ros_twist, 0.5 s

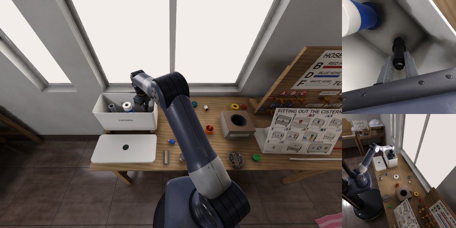R 580 322 179, 0 0 -100, 86 -52 0, 24. Base. Camera 18 156 802, 63 0 -78, 0 -100 0

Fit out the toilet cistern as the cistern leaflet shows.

twist: {linear: {x: -0.001, y: -0.001, z: 0.000}, angular: {x: 0.00, y: 0.00, z: -0.29}}
gripper: {position: 0.014}
cmd_vel: {linear: {x: 0.000, y: 0.000}, angular: {z: 0.000}}
